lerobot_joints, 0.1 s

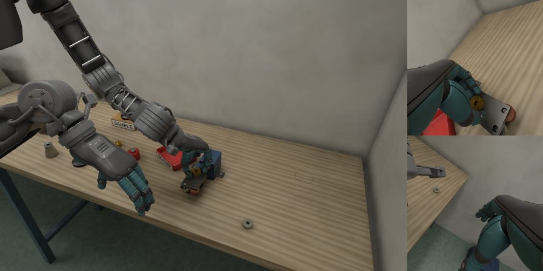R joints 9 5 -39 115 -13 -90 37, 458 -22 200, 0 0 -100, 100 0 0, 96, tips 15 -12 123, 21 106 124, 4 106 125, -13 107 122. L joints 11 14 -31 94 -20 -94 86, 505 220 79, 1 0 -100, -53 -85 0, 32, tips 15 -23 125, 24 -70 125, 6 -71 126, -10 -40 65. Torso joints 579. Base. Camera 763 -308 597, -34 76 -56, 92 40 -1
{"right_j1.pos": 9.2, "right_j2.pos": 5.0, "right_j3.pos": -39.1, "right_j4.pos": 114.5, "right_j5.pos": -13.5, "right_j6.pos": -89.5, "right_j7.pos": 37.4, "right_grip.pos": 100, "right_thumb_x.pos": 14.9, "right_thumb_y.pos": -12.0, "right_thumb_z.pos": 123.1, "right_index_x.pos": 21.1, "right_index_y.pos": 105.7, "right_index_z.pos": 124.2, "right_middle_x.pos": 3.9, "right_middle_y.pos": 106.3, "right_middle_z.pos": 125.3, "right_ring_x.pos": -12.6, "right_ring_y.pos": 106.7, "right_ring_z.pos": 121.6, "left_j1.pos": 11.3, "left_j2.pos": 13.9, "left_j3.pos": -30.7, "left_j4.pos": 93.5, "left_j5.pos": -19.6, "left_j6.pos": -93.9, "left_j7.pos": 85.7, "left_grip.pos": 34, "left_thumb_x.pos": 14.9, "left_thumb_y.pos": -23.3, "left_thumb_z.pos": 124.5, "left_index_x.pos": 24.0, "left_index_y.pos": -70.1, "left_index_z.pos": 125.4, "left_middle_x.pos": 6.2, "left_middle_y.pos": -70.8, "left_middle_z.pos": 125.8, "left_ring_x.pos": -9.8, "left_ring_y.pos": -40.2, "left_ring_z.pos": 65.0, "t1.pos": 579.4, "forward.pos": 0.0, "left.pos": 0.0, "turn_left.pos": 0.0}

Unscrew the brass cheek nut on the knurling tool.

{"right_j1.pos": 9.2, "right_j2.pos": 5.0, "right_j3.pos": -39.1, "right_j4.pos": 114.5, "right_j5.pos": -13.5, "right_j6.pos": -89.6, "right_j7.pos": 37.4, "right_grip.pos": 100, "right_thumb_x.pos": 14.9, "right_thumb_y.pos": -12.0, "right_thumb_z.pos": 123.1, "right_index_x.pos": 21.1, "right_index_y.pos": 105.6, "right_index_z.pos": 124.3, "right_middle_x.pos": 3.9, "right_middle_y.pos": 106.3, "right_middle_z.pos": 125.3, "right_ring_x.pos": -12.6, "right_ring_y.pos": 106.7, "right_ring_z.pos": 121.6, "left_j1.pos": 8.2, "left_j2.pos": 27.5, "left_j3.pos": -34.1, "left_j4.pos": 102.2, "left_j5.pos": -5.8, "left_j6.pos": -75.3, "left_j7.pos": 65.0, "left_grip.pos": 33, "left_thumb_x.pos": 14.6, "left_thumb_y.pos": -23.0, "left_thumb_z.pos": 124.5, "left_index_x.pos": 24.0, "left_index_y.pos": -70.2, "left_index_z.pos": 125.4, "left_middle_x.pos": 6.2, "left_middle_y.pos": -70.7, "left_middle_z.pos": 125.8, "left_ring_x.pos": -9.9, "left_ring_y.pos": -40.0, "left_ring_z.pos": 66.0, "t1.pos": 579.3, "forward.pos": 0.2, "left.pos": 0.0, "turn_left.pos": 0.0}
